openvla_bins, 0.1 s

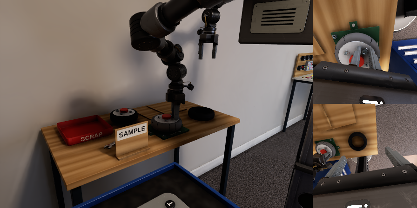R 285 -264 1116, -1 95 30, 76 -19 62, 110. L 88 56 948, -1 95 30, 28 29 -91, 22. Base. Camera 1255, 1 -95 -30

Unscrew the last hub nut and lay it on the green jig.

128 128 128 128 128 128 255 128 128 127 127 168 141 64 128 128 128
